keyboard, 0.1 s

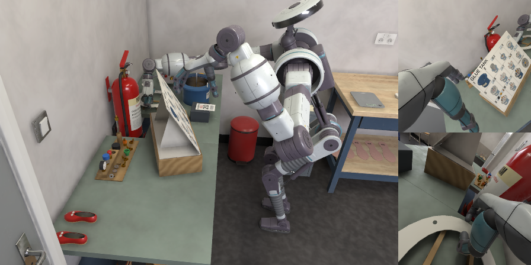R -284 982 1738, -1 100 -3, -8 -3 -100, 16, tips 24 32 134, 26 82 135, 9 54 88. L 7 542 1090, -1 100 0, 97 1 -24, 119, tips 21 14 152, 30 -130 154, 6 -130 154. Base. Camera 1006, 2 56 83, 100 -3 0

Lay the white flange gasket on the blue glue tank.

R> r8 x3
